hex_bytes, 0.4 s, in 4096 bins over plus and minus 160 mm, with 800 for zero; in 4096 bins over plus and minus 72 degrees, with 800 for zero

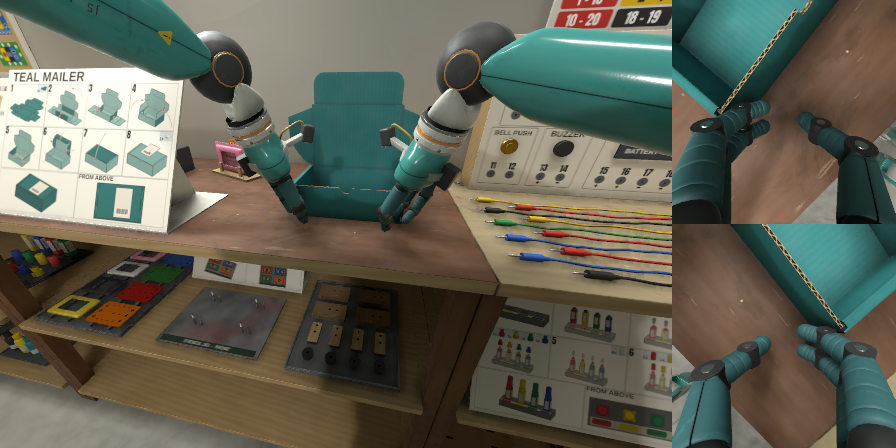R 103 196 380, -16 92 35, 73 -13 67, 27, tips 0 -23 146, 12 21 147, -12 21 146. L -70 194 411, 29 91 29, 44 14 -89, 28, tips 0 23 145, 12 -22 147, -12 -22 147. Base. Head 3 29. Camera 1070, 0 48 88, 100 0 0

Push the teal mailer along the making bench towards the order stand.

8BF91F8787F780480BC8E8008008008008008008008008008AC6D287D800800800C6D800800800800800800800800800800800800800800
